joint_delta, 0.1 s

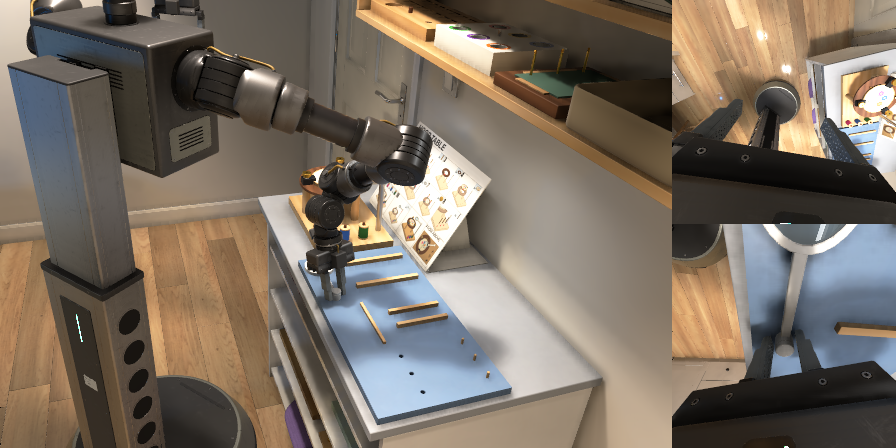R joints 60 59 -116 122 -68 -42 82, 236 -433 33, -8 -24 -97, 95 -32 0, 31. L joints 143 31 -117 122 -69 39 -157, 420 221 499, 0 0 -100, 42 -91 0, 110. Torso joints 846. Base. Camera -809 -1058 930, 74 45 -50, 54 -84 5

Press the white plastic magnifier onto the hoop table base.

R500500500500500500500469 B500500500
